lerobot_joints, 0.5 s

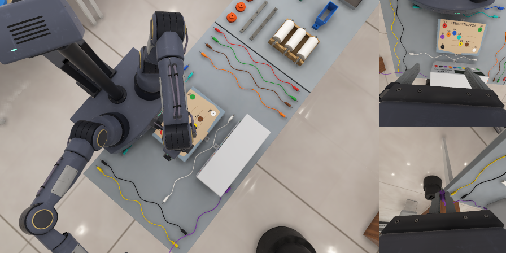R joints 62 45 41 70 -19 53 -68, 542 -494 966, 40 30 -87, -60 80 0, 11. L joints -44 24 0 78 -14 92 45, 377 -5 1241, 0 0 -100, 0 100 0, 110. Torso joints 577. Base. Camera 453 -42 2131, -10 11 -99, 78 63 -1
{"right_j1.pos": 61.7, "right_j2.pos": 45.2, "right_j3.pos": 40.8, "right_j4.pos": 70.2, "right_j5.pos": -19.1, "right_j6.pos": 52.6, "right_j7.pos": -67.8, "right_grip.pos": 10, "left_j1.pos": -44.4, "left_j2.pos": 23.6, "left_j3.pos": -0.2, "left_j4.pos": 78.2, "left_j5.pos": -14.2, "left_j6.pos": 92.5, "left_j7.pos": 45.4, "left_grip.pos": 100, "t1.pos": 576.6, "forward.pos": 0.0, "left.pos": 0.0, "turn_left.pos": 0.0}

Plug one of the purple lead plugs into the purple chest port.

{"right_j1.pos": 62.1, "right_j2.pos": 44.7, "right_j3.pos": 41.0, "right_j4.pos": 71.0, "right_j5.pos": -19.0, "right_j6.pos": 52.3, "right_j7.pos": -67.9, "right_grip.pos": 0, "left_j1.pos": -44.6, "left_j2.pos": 23.0, "left_j3.pos": -0.1, "left_j4.pos": 78.8, "left_j5.pos": -14.2, "left_j6.pos": 92.4, "left_j7.pos": 45.7, "left_grip.pos": 100, "t1.pos": 576.6, "forward.pos": -32.6, "left.pos": 14.2, "turn_left.pos": 0.0}
